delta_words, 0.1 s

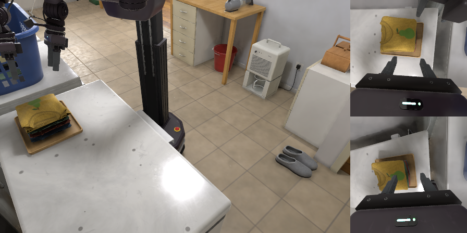R -616 476 791, -1 96 -28, -56 22 80, 63. L -479 463 834, -21 91 -36, -62 16 77, 63. Base. Camera 665, 0 66 75, 100 0 0

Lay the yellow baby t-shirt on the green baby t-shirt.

R right 4 up 11 away 15 tipaway 1 cw 2 tipright 1 open 10 L right 18 up 14 tipaway 3 open 9 B500500500
